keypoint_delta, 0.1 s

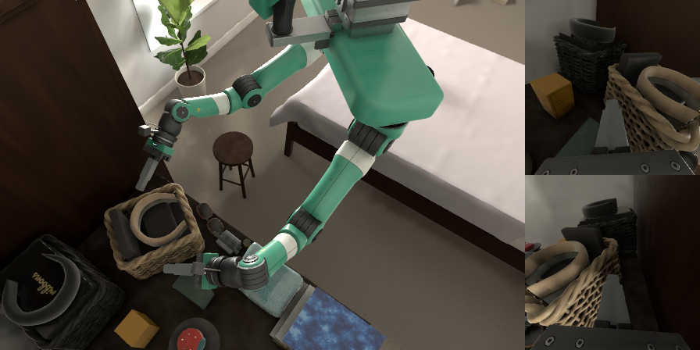R -348 855 440, -44 43 -79, -78 26 57, 0. L -233 855 204, -89 43 14, 2 -26 96, 0. Base. Camera 2243, 1 87 49, 100 -1 0

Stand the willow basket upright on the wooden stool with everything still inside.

R501506489499500500499500500 L489507511501500500501500500 B500500500
